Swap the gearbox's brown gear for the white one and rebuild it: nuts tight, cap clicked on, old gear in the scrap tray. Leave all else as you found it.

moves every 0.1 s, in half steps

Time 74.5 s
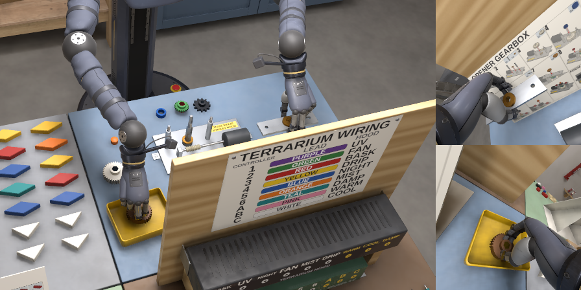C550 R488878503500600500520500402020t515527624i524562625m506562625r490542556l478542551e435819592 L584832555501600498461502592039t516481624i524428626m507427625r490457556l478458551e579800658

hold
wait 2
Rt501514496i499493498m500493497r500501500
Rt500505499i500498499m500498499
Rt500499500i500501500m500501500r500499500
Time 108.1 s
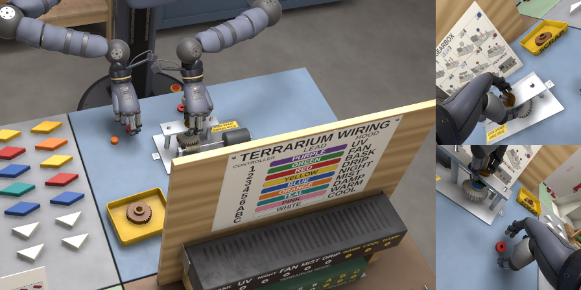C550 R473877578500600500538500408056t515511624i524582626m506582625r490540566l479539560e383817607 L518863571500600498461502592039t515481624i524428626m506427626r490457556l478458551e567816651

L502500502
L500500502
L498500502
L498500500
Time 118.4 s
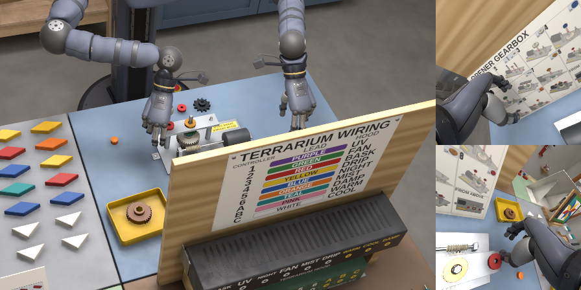C550 R497859556501600500485500401031t515528623i524574626m506574625r490540566l479539560e421811591 L583832555501600500461500592059t515490624i524417626m507417625r490460566l479461559e578800657

R515502554t495494501
R541502538t499491501
R550502505t502491501
R542502474t508495501
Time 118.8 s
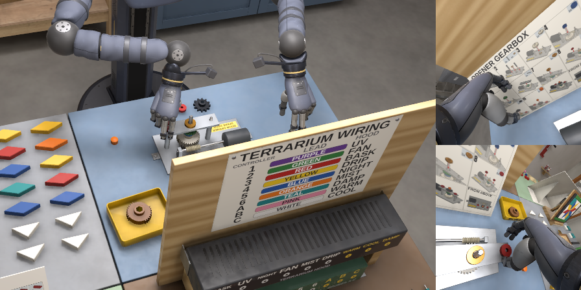C550 R504859561500600500486500401046t507513624i524574626m506574625r490540566l479539560e425811591 L583832556500600500461501592059t515490624i524417626m507417625r490460566l479461559e578800657

R516500454t510501501
R487502448500502500500t508507501
R460502467t504509500
R448502495t499510499
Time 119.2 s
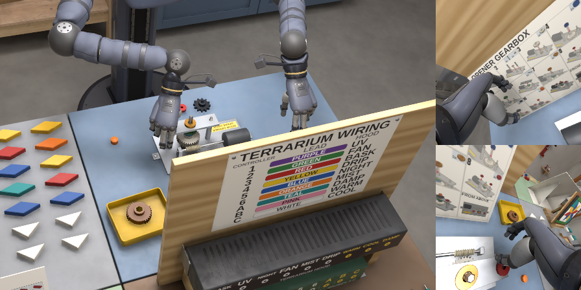C550 R502859553500600500485500401040t524519625i524574626m506574625r490540566l479539560e426812591 L584832555500600500461500592059t515490624i524417626m507417625r490460566l479461559e578800657

R457502529t494507499
R478502553t491500500e475496503
R513502554t492493501
R542504540t495487502
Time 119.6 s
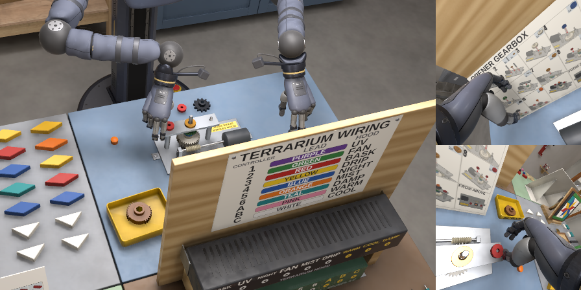C550 R498859561500600500484500401030t509529622i524574626m506574625r490540566l479539560e421811591 L583832555501600500461500592059t515490624i524417626m507417625r490460566l479461559e578800657

R553504510t500487502
R546502475t508489502
R518500453t511498501 L504502499
R487500448t509505501
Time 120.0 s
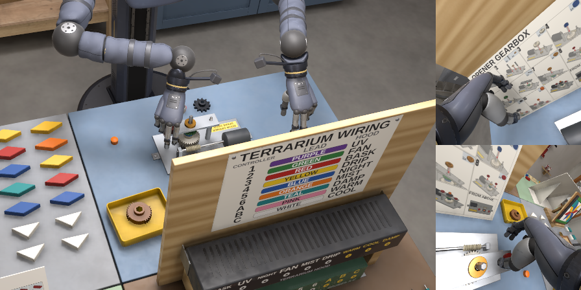C550 R506859556500600500485500401050t516509625i524574626m506574625r490540566l479539560e428812591 L584832556500600500461500592059t515490624i524417626m507417625r490460566l479461559e578800657

R460500469t505509500
R447502497t500510500
R457502527t493508499e454494504 L496498501
R476504552t491501500 L494498501
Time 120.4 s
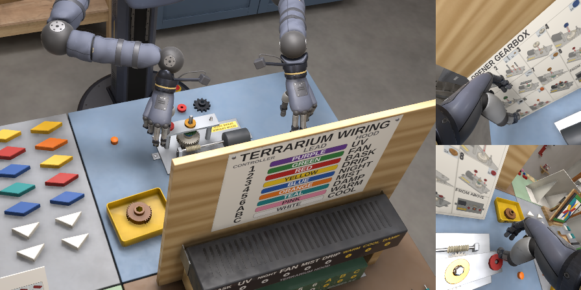C550 R497859555501600500484500401028t522531623i524574626m506574625r490540566l479539560e421811591 L584832555500600500461500592059t515490624i524417626m507417625r490460566l479461559e578800657

R510504556t489493501
R540506544t492486502 L503498503
R553504510t498483503
R550502478t506485502 L508502502
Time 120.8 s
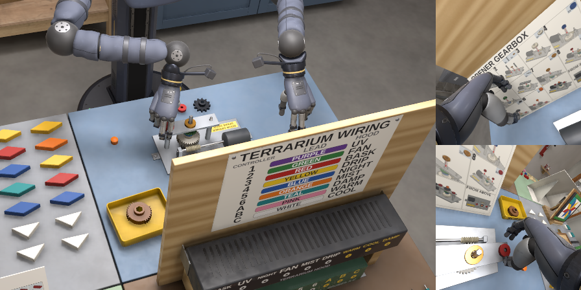C550 R503859561500600500485500401045t504514624i524574626m506574625r490540566l479539560e425812591 L583831556501600500461501592059t515490624i524417626m507417625r490460566l479461559e578800657

R524502454t511495502
R489502446t511503501 L500502498
R458502466t507508500 L495500497
R446502496t501512500
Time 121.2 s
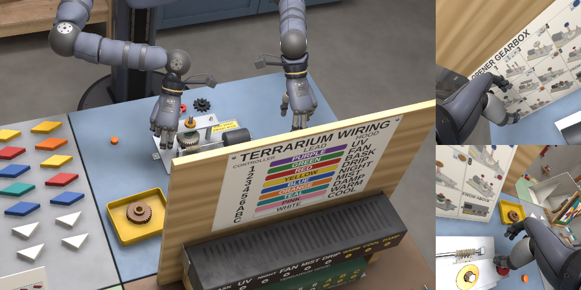C550 R502859553501600500485500401046t528512625i523574626m506574625r490540566l479539560e426812591 L584832555500600500461500592059t515490624i524417626m507417625r490460566l479461559e578800657

R455502529t494511499e454496504
R472504551t487505500e475494503
R506506555t485494501
R534506549t488485503
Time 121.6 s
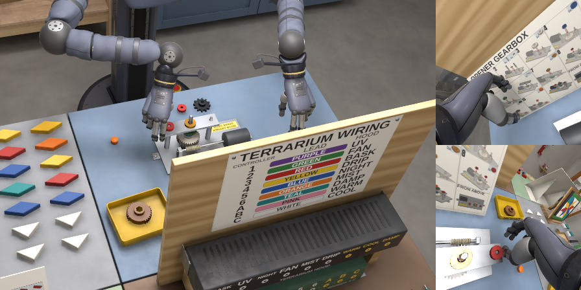C550 R498859560500600500483500401022t511536621i524574626m506574625r490540566l479539560e421811591 L583832555501600500461500592059t515490624i524417626m507417625r490460566l479461559e578800657

R539506539t495479503
R527504528t503478504
R514500513t507487501 L508502502
Rt505499500
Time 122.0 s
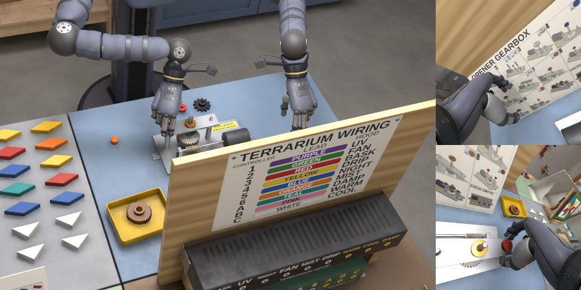C550 R503860565500600500485500401046t512513624i524574626m506574625r490540566l479539560e425812591 L585832556500600500461500592059t515490624i524417626m507417625r490460566l479461559e578800657

R496500501t504505500 L494498499
R496500499
R497500497500496500500t501504500
R479500485500484500500
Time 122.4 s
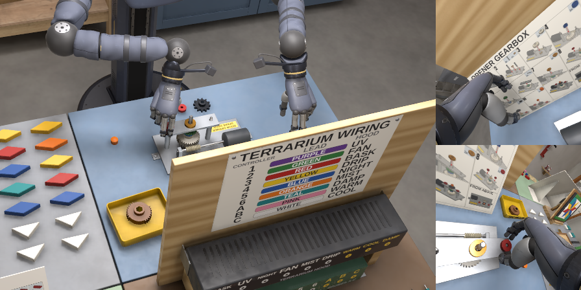C550 R502860564500600500488500401040t515519624i524574626m506574625r490540566l479539560e425812591 L584832555500600500461500592059t515490624i524417626m507417625r490460566l479461559e578800657

R469500475500472500500
R512500482500464500500
R563500502500462500500
R558500535500462500500t503503500e517498498
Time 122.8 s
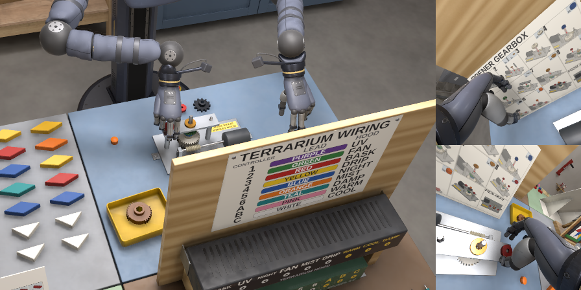C550 R506860563500600500514500401042t513516624i523574626m506574625r490540566l479539560e421812591 L583832555501600500461501592059t515490624i524417626m507417625r490460566l479461559e578800657

R514500556498464500500t505506500e471496504
R452500531500464498500t501502500e421492513
R421500487500464498500 L491496502500500500500
R449500452502464500500 L494496501
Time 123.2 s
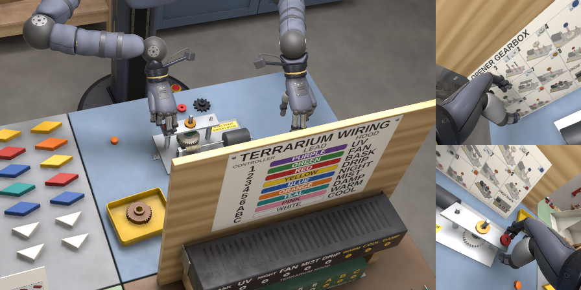C550 R498860565500600499541499409041t515520624i524577626m506575625r490540566l479539560e409811594 L584832556500600500461500592059t515490624i524417626m507417625r490460566l479461559e578800657

R504500444502464500500
R557498484500464500500
R572500534500464500500
R532500560500464498500
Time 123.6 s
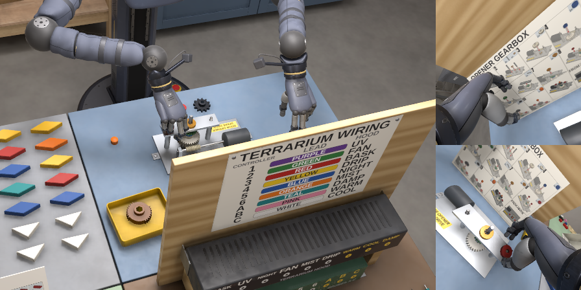C550 R507860565500600500564501423043t510516624i524574626m506574625r490540566l479539560e410812593 L584832555500600500461500592059t515490624i524417626m507417625r490460566l479461559e578800657

R481498557500464498500t511507500e456496513
R442500502500464500500t503502500e432494522
R441500450500464498500e444498521
R484502435500464500500t499500500e493502503
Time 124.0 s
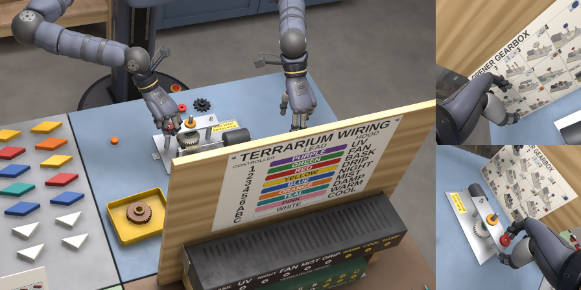C550 R498860563500600500583500444041t516520624i524577626m506575625r490540566l479539560e400811597 L584832556500600500461500592059t515490624i524417626m507417625r490460566l479461559e578800657

R535502454500466500500e542504485
R559500511500480500500e547502484
R546498561500494500500e522496493
R501498572t505502500e485494505
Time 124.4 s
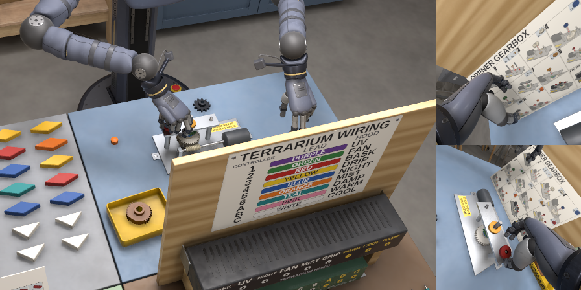C550 R506860566500600500589500455047t505514624i523578626m506574625r490540566l479539560e407811594 L584832555500600500461500592059t515490624i524417626m507417625r490460566l479461559e578800657

R464498552t516505501
R445498490
R455500443t501501500
R488502452t499500500
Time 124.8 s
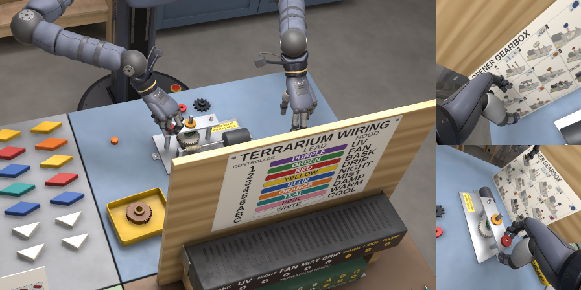C550 R499859563500600500589499455042t516520624i524577626m506576625r490540566l479539560e400811597 L584832556500600500461500592059t515490624i524417626m507417625r490460566l479461559e578800657

R522504493m500496499
R528500514m500499500
hold
hold
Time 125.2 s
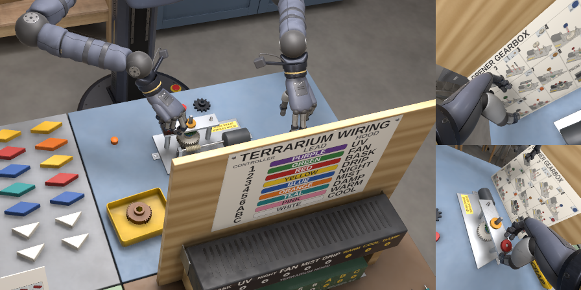C550 R503859565500600500589500455039t516520624i524574626m506574625r490540566l479539560e403811596 L584832556500600500461500592059t515490624i524417626m507417625r490460566l479461559e578800657

hold
hold
L500500500
Rt499504500i500494499m500495500
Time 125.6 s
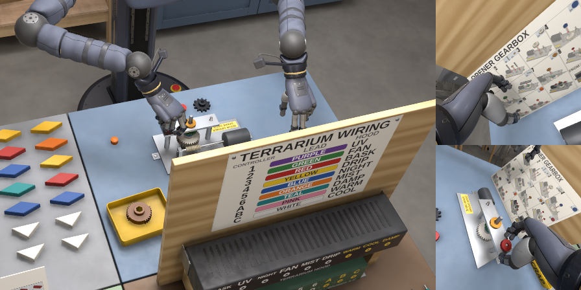C550 R502860565500600500589500454039t516520624i524574626m506574625r490540566l479539560e403811596 L584832555500600500461500592059t515490624i524417626m507417625r490460566l479461559e578800657

hold
Ri500495500m500495500
Rt500503500i500496500m500495500
Rt500503500m500495500
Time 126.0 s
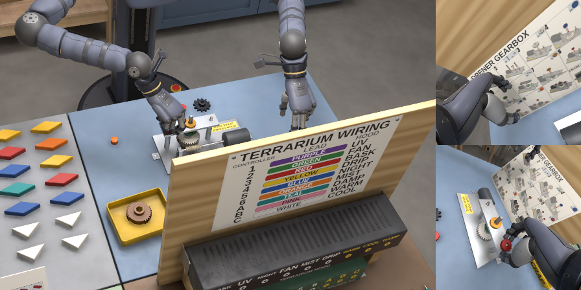C550 R502860565500600500589500454028t515524624i524567625m506567625r490540566l479539560e403811596 L584832555500600500461500592059t515490624i524417626m507417625r490460566l479461559e578800657

Rt500503500i500496500m500495500
Rt500504500i500496500m501500500
Rt500504500i500498500m500501499
Rt500506499i500498499m500496498
Rt502517495i499492497m499489496r500500498l500500498
Rt502523492i498488496m499486495r500500497l501500497
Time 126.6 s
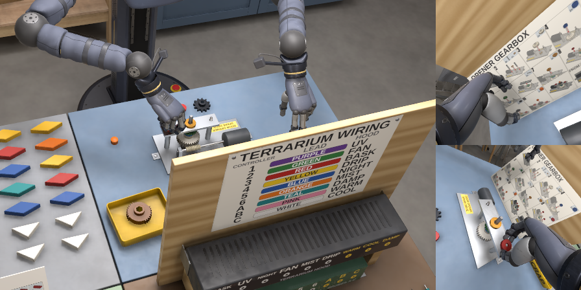C550 R502860565500600500589500454022t515528624i524564625m506565625r490540565l479539559e403811596 L584832555500600500461500592059t515490624i524417626m507417625r490460566l479461559e578800657

hold
R500498500500512500500t502524492i498488496m500487495r500500497l501501497
R500498500500536500500r500500497
R500500500500562500500t503525491i498487496m500486495l500500498
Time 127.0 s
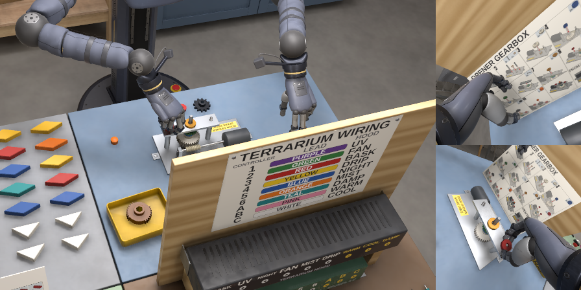C550 R502860565500600500579500439021t512528624i524564625m507565625r491540561l479540555e403811596 L584832555500600500461500592059t515490624i524417626m507417625r490460566l479461559e578800657

R500500500500582500500t505527490m499485494r500500497l500500498
R500500500500592500500t509531487i497485495m499482493l500500498e546494486
R500498500500598500500t511531487i497485494m499482492r500501497l500501498
R500498500500600502500t513531487i497485495l500501498
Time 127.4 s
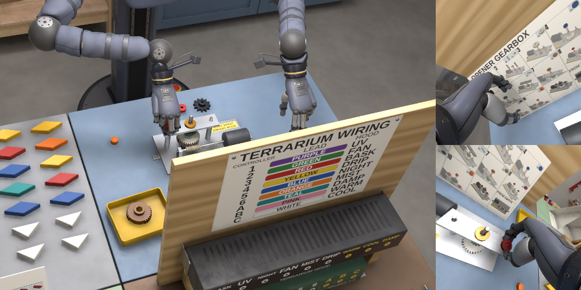C550 R503860565501600500532500405019t508530623i524562625m508564625r491540558l479540553e413811593 L584832555500600500461500592059t515490624i524417626m507417625r490460566l479461559e578800657

R500498500500602502500t514531487r499501498e593500486
R500498500500596500500t517531487m497481491r499501499l500501499
R500498502500584500500e575496496
R497498503502562502500t521532487r500502499l500501499e558482498
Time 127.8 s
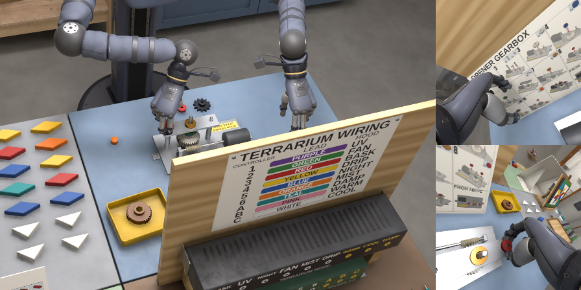C550 R503860564501600499460500408017t503531622i525560624m507565625r490541557l478541551e430811591 L584832555500600500461500592059t515490624i524417626m507417625r490460566l479461559e578800657

R499498504502532502500t523531487m498480491
Rt524531486i496485494m499483492
hold
Rt525531486i495483493
R502498500t515517495i497490496m500491496
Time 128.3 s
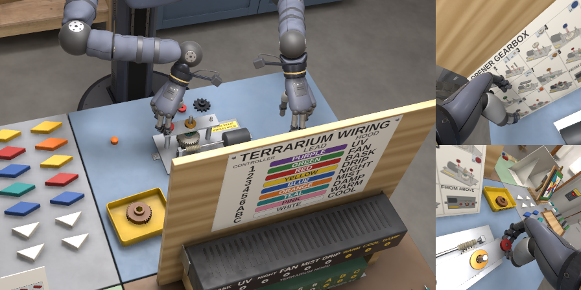C550 R502860565500600499453499412015t505532622i526562625m506562625r490543556l478542551e434809591 L583832555500600500461500592059t515490624i524417626m507417625r490460566l479461559e578800657

Rt501501500i499499500m500499500
Rt500499500i500501500m500501500
Rt500497500i500503500m500502500
Rt502497500i500504500m500503500
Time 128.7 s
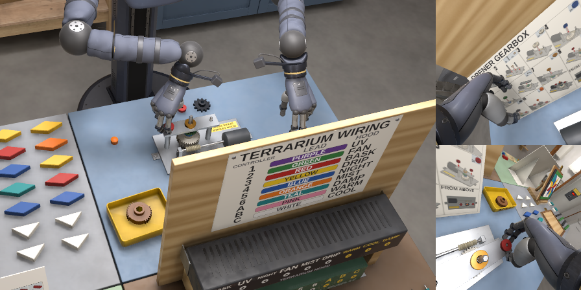C550 R502860565500600500452500412021t503529622i527565625m506565625r490543556l478542551e434809591 L584832555500600500461500592059t515490624i524417626m507417625r490460566l479461559e578800657

Rt504493501i499507500m500507500r500499502l500499501
Rt509489502i498510500m500511500r500498504l500498504
Rt508492502i498507500m501508500r500499503l501497504
Rt507496501m501503500r500499506l501499505
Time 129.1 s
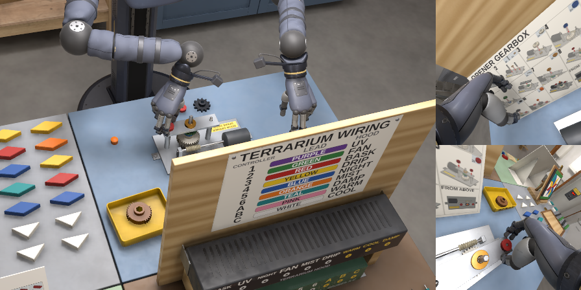C550 R503860565500600500452500412040t511519624i525574625m506575625r490541560l478539554e434809591 L584832555500600500461500592059t515490624i524417626m507417625r490460566l479461559e578800657

hold
R500488502t502500500i499500500r500499505l500500503e498486500
R500468500t501500500m500499500r500500502e500464500 Le500502500
R501454504500496500500t501500500r500500502l500500502e496448501
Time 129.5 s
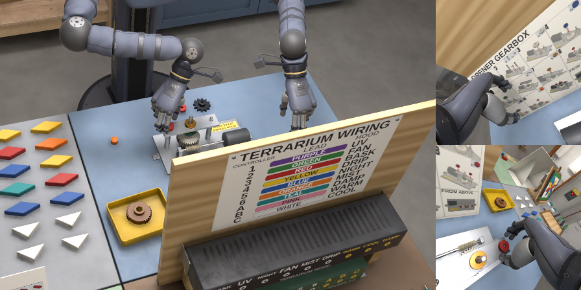C550 R502857565500600500452500412040t514519624i524574625m507574625r490540565l478539558e434806591 L584832555500600500461500592059t515490624i524417626m507417625r490460566l479461559e578800657

R502456511500488500500e491450502
R505468526500480500500e485460503
R509488543500476500500e489478502
R512506556500470500500
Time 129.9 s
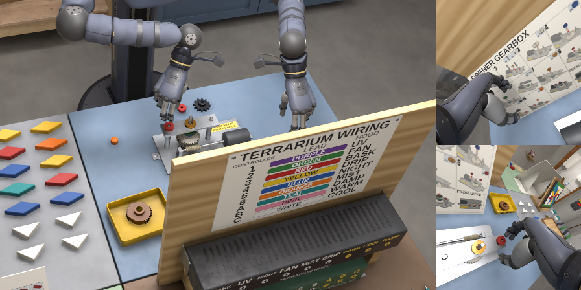C550 R504850572500600499467500406040t515519624i524574625m506574625r490540566l478539559e432797591 L584832555500600500461500592059t515490624i524417626m507417625r490460566l479461559e578800657

R513520562500466500500
R514530567500466500500
R514536565502466500500
R513538562502464500500
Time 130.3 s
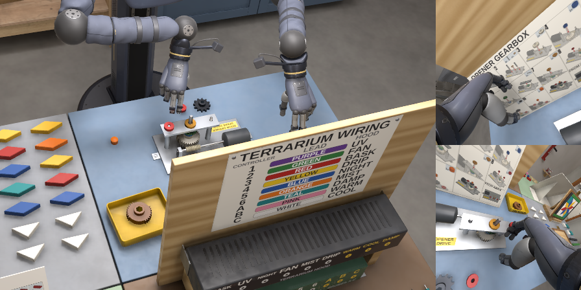C550 R507857586500600500492500400040t515519624i524574625m506574625r490540566l478539559e431800591 L584832555500600500461500592059t515490624i524417626m507417625r490460566l479461559e578800657

R511542560500464500500
R512544558500464500500e500514498
R512548556502464500500
R513550554502466498500
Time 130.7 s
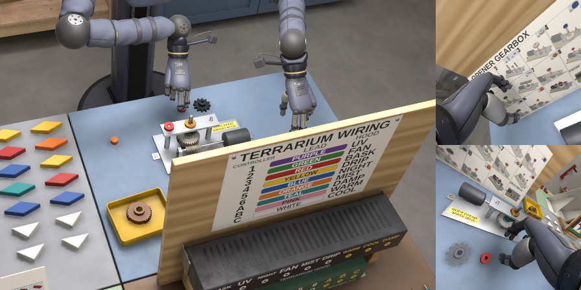C550 R510867598500600500520500402040t515519624i524574625m506574625r490540566l478539559e432804591 L584832555500600500461500592059t515490624i524417626m507417625r490460566l479461559e578799657

R510552547500468498500e498538500
R507544534500472500500e500538502
R504536521500478500500e494526501
R502524511500486500500
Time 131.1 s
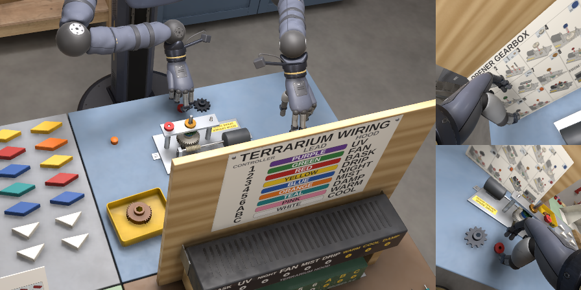C550 R511875604500600500537500407040t515519624i524574625m506574625r490540566l478539559e431811591 L584832555500600500461500592059t515490624i524417626m507417625r490460566l479461559e578800657

R501512506
hold
hold
R500500500
R500508500
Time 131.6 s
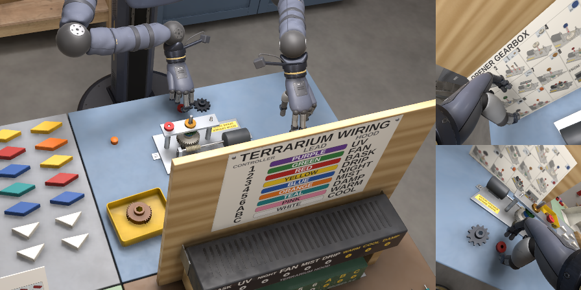C550 R511877605500600500539500408040t515519624i524574625m506574625r490540566l478539559e431812591 L584832555500600500461500592059t515490624i524417626m507417625r490460566l479461559e578800657

R500522500
R500532500
R498532500
R498522500
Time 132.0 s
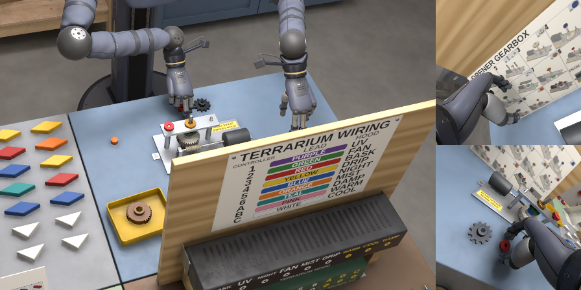C550 R511883605500600500539500408040t515519624i524574625m506574625r490540566l478539559e432815591 L584832555500600500461500592059t515490624i524417626m507417625r490460566l479461559e578800657

R500510500
R500502500
hold
hold
Rt500504500i500496500m500495500
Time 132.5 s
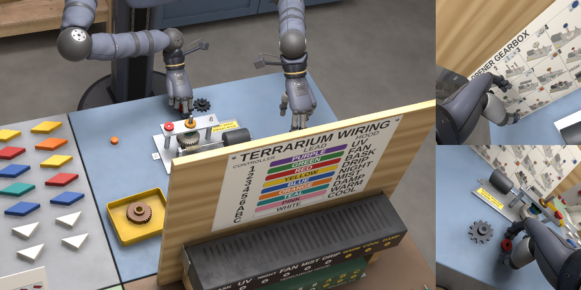C550 R511884605500600500539500408040t515519624i524574625m506574625r490540566l478539559e432816591 L584832555500600500461500592059t515490624i524417626m507417625r490460566l479461559e578800657

hold
Rt500504500i500496500m500495500
Rt500504500i500496500m500495500
Ri500496500m500495500
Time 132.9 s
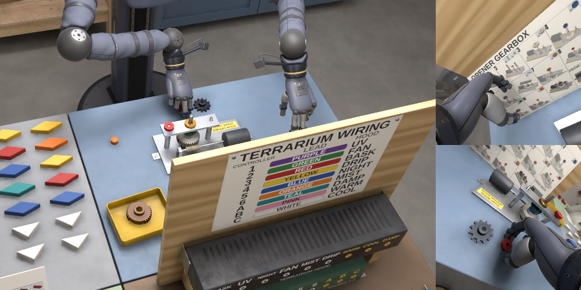C550 R511884605500600500539500408031t515523624i524569625m506568625r490540566l478539559e432816591 L584832555500600500461500592059t515490624i524417626m507417625r490460566l479461559e578800657

Rt500504500i500496500m500495500
Rt500504500i500496500m500495500
Rt500499500i500496500m500499500
Rt500499500i500496500
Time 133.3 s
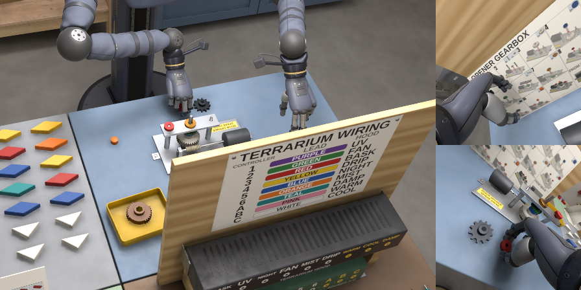C550 R511884605500600500539500408025t515524624i524564625m507564626r490540566l478539559e432816591 L584832555500600500461500592059t515490624i524417626m507417625r490460566l479461559e578800657

Ri500496500m500501500
Rt501505499i500501500m500498499
Rt501510498i499499499m500496498r500500498l501500499
Rt501514498i499497499m500494498r500500497l501500497
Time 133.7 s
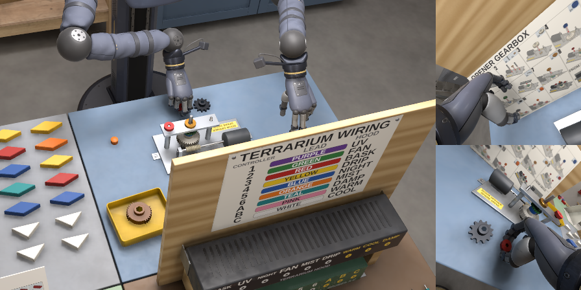C550 R511884605500600500539500408023t515525624i524564625m507564625r490541565l479539559e432816591 L584832555500600500461500592059t515490624i524417626m507417625r490460566l479461559e578800657

Ri499495498
R500496500t501511498m499494498r500500497
R500484500i499494498m499493497r500500497l500500498
R503462495m499493498l500500498e500474498
